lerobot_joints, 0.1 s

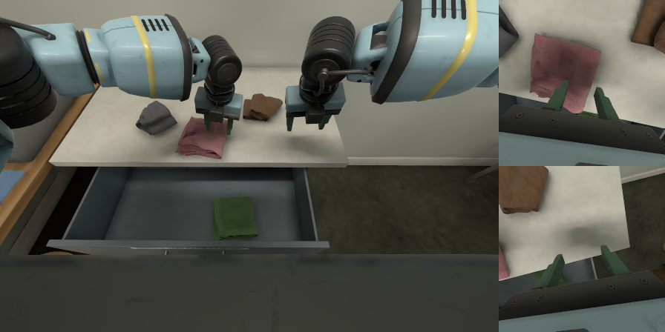R joints 131 31 -104 103 -97 82 -106, 546 -145 894, 23 -11 -97, -3 -99 11, 69. L joints 127 13 -111 76 93 -79 57, 589 89 836, 8 15 -99, -9 -98 -16, 49. Torso joints 363. Base. Head 0 58. Camera 199 0 1249, 53 0 -85, 0 -100 0
{"right_j1.pos": 131.4, "right_j2.pos": 30.7, "right_j3.pos": -104.0, "right_j4.pos": 102.9, "right_j5.pos": -97.0, "right_j6.pos": 82.1, "right_j7.pos": -106.3, "right_grip.pos": 63, "left_j1.pos": 127.2, "left_j2.pos": 13.1, "left_j3.pos": -110.6, "left_j4.pos": 76.4, "left_j5.pos": 93.2, "left_j6.pos": -79.0, "left_j7.pos": 57.0, "left_grip.pos": 44, "t1.pos": 362.8, "forward.pos": 0.0, "left.pos": 0.0, "turn_left.pos": 0.0, "pan.pos": -0.1, "tilt.pos": 58.0}

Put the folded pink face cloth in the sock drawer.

{"right_j1.pos": 131.3, "right_j2.pos": 29.8, "right_j3.pos": -104.4, "right_j4.pos": 100.8, "right_j5.pos": -98.6, "right_j6.pos": 82.0, "right_j7.pos": -106.9, "right_grip.pos": 63, "left_j1.pos": 126.5, "left_j2.pos": 12.0, "left_j3.pos": -110.9, "left_j4.pos": 75.2, "left_j5.pos": 92.7, "left_j6.pos": -79.0, "left_j7.pos": 57.1, "left_grip.pos": 44, "t1.pos": 362.8, "forward.pos": 0.0, "left.pos": 0.1, "turn_left.pos": 0.0, "pan.pos": -0.1, "tilt.pos": 57.9}
